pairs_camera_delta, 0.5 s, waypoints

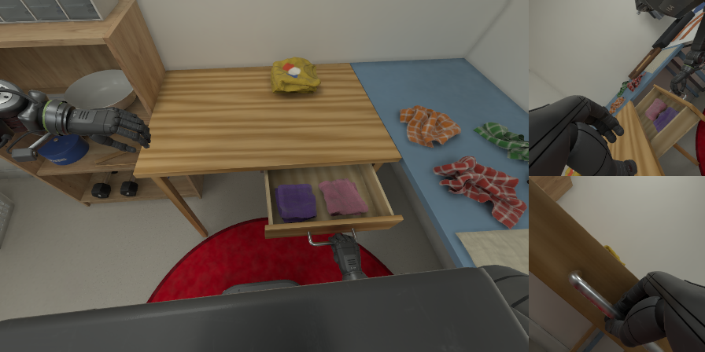R 210 201 632, -6 -14 99, -6 -99 -14, 0, tips 13 37 103, 17 44 106, 4 40 103, -10 41 101, -23 52 91. L -283 -67 458, 42 38 82, -90 27 34, 31, tips 13 -18 104, 18 -61 105, 3 -61 105, -11 -61 102, -23 -63 91. Base. Head -6 57. Camera 1332, 0 -54 -84

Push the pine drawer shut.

R: position x=-1 y=-14 z=+8 rotation rx=+0.2 ry=+0.0 rz=+0.0 thumb thumb_x=+3 thumb_y=+22 thumb_z=-12 index index_x=-1 index_y=-18 index_z=-9 middle middle_x=+0 middle_y=-3 middle_z=-2 ring ring_x=+0 ring_y=-2 ring_z=-1 little little_x=+0 little_y=+0 little_z=+0 | L: position x=+0 y=+0 z=+0 rotation rx=-0.1 ry=+0.0 rz=+0.0 grip=-1 thumb thumb_x=+0 thumb_y=+0 thumb_z=+0 index index_x=+0 index_y=+0 index_z=+0 middle middle_x=+0 middle_y=+0 middle_z=+0 ring ring_x=+0 ring_y=+1 ring_z=+0 little little_x=+0 little_y=+0 little_z=+0 | base forward=+0 left=+0 turn_left=+0.0 | head pan=+0.0 tilt=-0.1
